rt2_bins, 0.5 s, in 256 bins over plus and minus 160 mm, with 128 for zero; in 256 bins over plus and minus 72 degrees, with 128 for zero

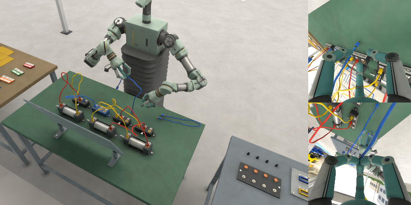R 451 91 328, 6 70 -71, -100 9 0, 3, tips 0 -10 133, 8 6 133, -6 5 132. L 424 215 112, 21 -58 -78, -28 73 -62, 40, tips 0 28 146, 24 -14 146, -24 -14 146. Base. Camera 1383 710 1234, -64 -28 -71, -45 89 6

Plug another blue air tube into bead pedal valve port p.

0 128 128 128 128 128 128 255 128 128 128 128 128 128 128 128 128 146 94 94 121 132 128 183 128 128 128 128 128 128 128 128 128 128 128 128
